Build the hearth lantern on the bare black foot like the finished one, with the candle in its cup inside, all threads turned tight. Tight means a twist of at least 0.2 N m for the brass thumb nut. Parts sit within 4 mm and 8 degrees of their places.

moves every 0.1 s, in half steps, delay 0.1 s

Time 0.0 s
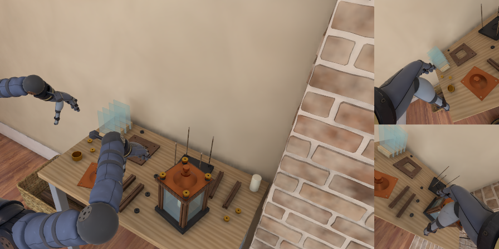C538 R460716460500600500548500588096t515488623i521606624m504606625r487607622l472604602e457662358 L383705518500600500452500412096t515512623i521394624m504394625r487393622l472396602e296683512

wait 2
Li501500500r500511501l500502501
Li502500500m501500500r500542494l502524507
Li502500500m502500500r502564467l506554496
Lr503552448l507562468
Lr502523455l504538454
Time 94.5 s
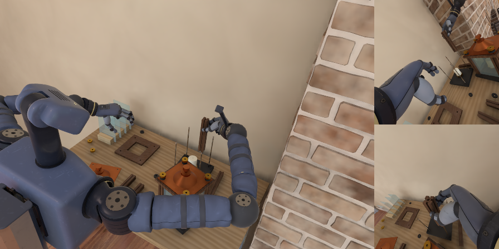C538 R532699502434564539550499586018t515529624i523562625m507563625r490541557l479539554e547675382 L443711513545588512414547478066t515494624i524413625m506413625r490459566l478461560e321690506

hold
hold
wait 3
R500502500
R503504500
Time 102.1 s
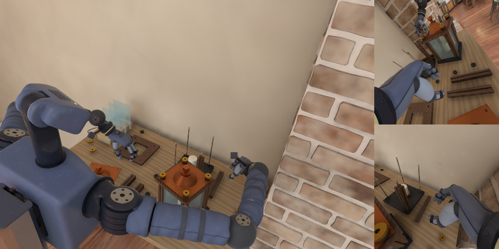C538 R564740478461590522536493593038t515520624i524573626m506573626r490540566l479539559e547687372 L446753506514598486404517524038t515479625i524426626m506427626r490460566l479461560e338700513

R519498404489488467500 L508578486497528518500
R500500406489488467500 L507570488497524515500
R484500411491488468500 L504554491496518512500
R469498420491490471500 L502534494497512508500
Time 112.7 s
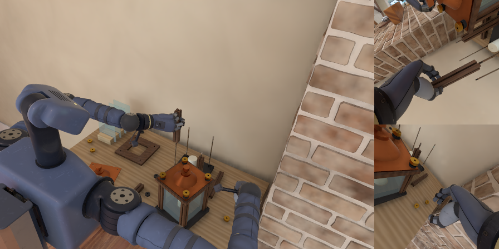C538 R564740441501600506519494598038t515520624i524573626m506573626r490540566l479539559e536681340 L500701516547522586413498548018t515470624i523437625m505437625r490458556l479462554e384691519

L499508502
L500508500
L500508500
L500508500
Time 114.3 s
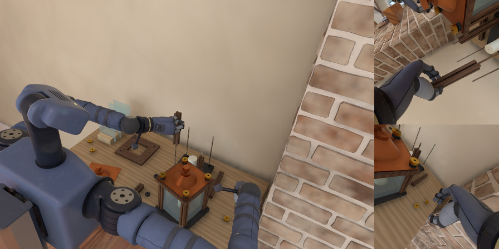C538 R564740441501600506519494598038t515520624i524573626m506573626r490540566l479539559e536681340 L500704516547522586412498548018t515470624i523437625m505437625r490458556l479462554e384694519

L501522498500500503500e501506498
L501530498e505510496
L498544499e499526494
L498558499e496540492
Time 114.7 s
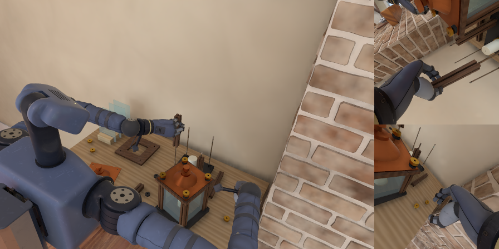C538 R564740441501600506519494598038t515520624i524573626m506573626r490540566l479539559e536681340 L501709516546523586412497548018t515470624i523437625m505437625r490458556l479462554e384695518

L499562502501500498500e497542490
L500566500
L500566500
L500564500
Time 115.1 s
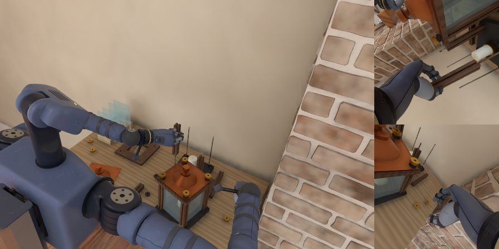C538 R564740442501600506519494598038t515520624i524573626m506573626r490540566l479539559e536681340 L501724516547522586412497548018t515470624i523437625m505437625r490458556l479462554e383707515

L498564499
L498564499
L500566500
L500564500e499536482
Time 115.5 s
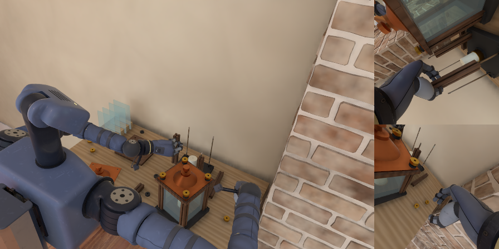C538 R564740441501600506519494598038t515520624i524573626m506573626r490540566l479539559e536681340 L501738516547522586412497548018t515470624i523437625m505437625r490458556l479462554e382717512

L500560500e497532483
L498552499e497530483
L498538499e500522487
L500522500
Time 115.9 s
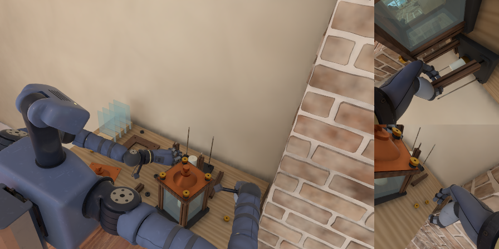C538 R564740441501600506519494598038t515520624i524573626m506573626r490540566l479539559e536681340 L501750516547522586412497548018t515470624i523437625m505437625r490458556l479462554e382722509

L500514500
L500508500
L500504500
hold
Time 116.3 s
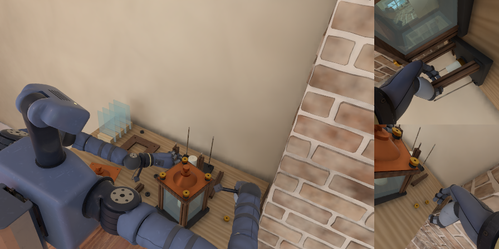C538 R564740441501600506519494598038t515520624i524573626m506573626r490540566l479539559e536681340 L501753516547522586412497548018t515470624i523437625m505437625r490458556l479462554e382725507

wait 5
Lt501484495i499508498m500508497l500500501
Lt501500500i500501500m500501500l500500501
Lt500501500i500499500m500499500l501500500
Lt500502500i500497500m500497500l501500500
Lt500502500i500496500m500496500
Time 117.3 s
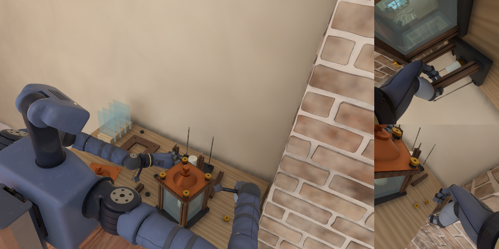C538 R564740441501600506519494598038t515520624i524573626m506573626r490540566l479539559e536681340 L501753516547522586412497548022t515473625i523436625m505436626r490458556l479462554e382725507

Lt500507500i500492500m500491500r500501502l500500501
Lt500507500r501503503l500500503
Lm501495500r500502506
Lt500502500r500501504
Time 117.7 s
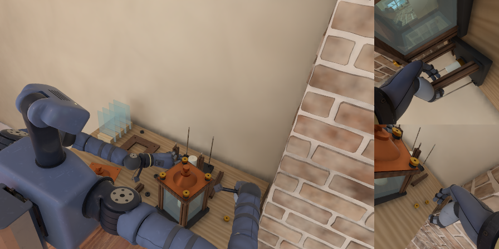C538 R564740441501600506519494598038t515520624i524573626m506573626r490540566l479539559e536681340 L501754516547522586412497548036t515479625i523428625m505427626r490460559l479462556e382725507

Lr500500503l501500502
L497500498i501500500r500500502
L495500494r500500502
L490500483r500500502l500499501
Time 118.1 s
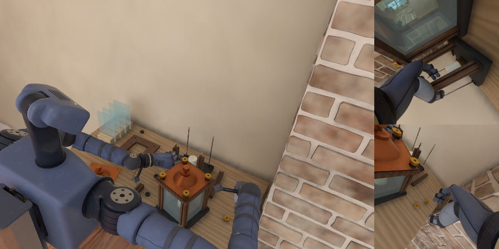C538 R564740441501600506519494598038t515520624i524573626m506573626r490540566l479539559e536681340 L500754516547522586412497548038t515480625i524427625m506427626r490460563l479462558e381725507

L483502473497500500500r500500502
L473504463493500502500r500500502l500499501
L464508458488500506500r500500502
L455512460480500510500e476492509
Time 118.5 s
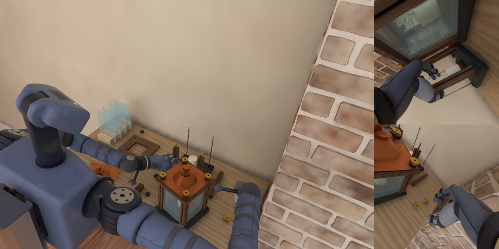C538 R564740441501600506519494598038t515520624i524573626m506573626r490540566l479539559e536681340 L497754510547525585413498548038t515480625i524427625m506427626r490460565l479461559e379726507

L451518462473500513500e472484514
L447520464469500515500
L447522464468500516500
L447522464467500518500
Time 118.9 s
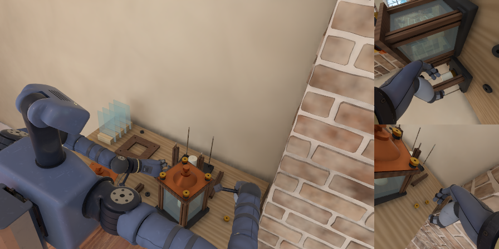C538 R564740442501600506519494598038t515520624i524573626m506573626r490540566l479539559e536681340 L485759500543547577413499549038t515480625i524427625m506427626r490460566l479461559e371723510

L447522464467502518500
L447522464465502517500
L446522465465500517500
L446524465467500518500
